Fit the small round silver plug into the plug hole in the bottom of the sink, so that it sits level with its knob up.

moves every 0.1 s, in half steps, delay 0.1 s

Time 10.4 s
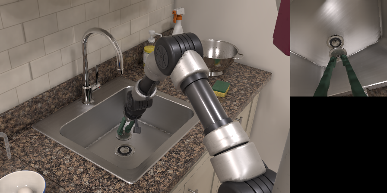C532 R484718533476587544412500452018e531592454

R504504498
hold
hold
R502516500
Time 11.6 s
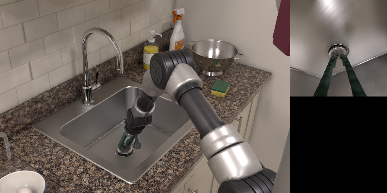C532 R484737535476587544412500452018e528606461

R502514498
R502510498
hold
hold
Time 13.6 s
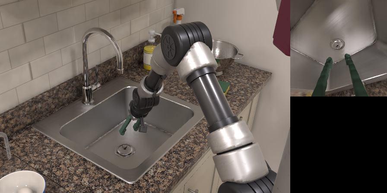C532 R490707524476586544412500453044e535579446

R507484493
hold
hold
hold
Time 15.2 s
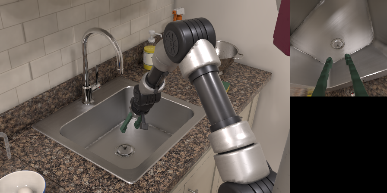C532 R490705524476587544412500453044e536578444

done
